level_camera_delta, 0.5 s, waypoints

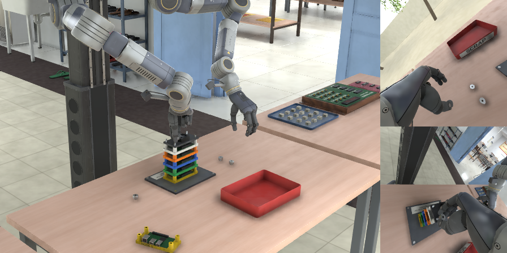R -39 713 1709, 0 100 0, 0 0 100, 8, tips 14 35 124, 24 57 125, 6 59 126, -10 42 56, -22 42 51. L 198 770 1919, 0 100 0, -73 0 68, 48, tips 15 -15 124, 24 -78 125, 7 -78 125, -10 -40 66, -21 -39 59. Base. Camera 1686, 0 37 93, 100 -1 0

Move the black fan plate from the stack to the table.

R499498501501614499492t501513496i499495498m500493497r500500501l501499501 L500500500t500500500i500500500m500500500r500500499l501500500 B500500500
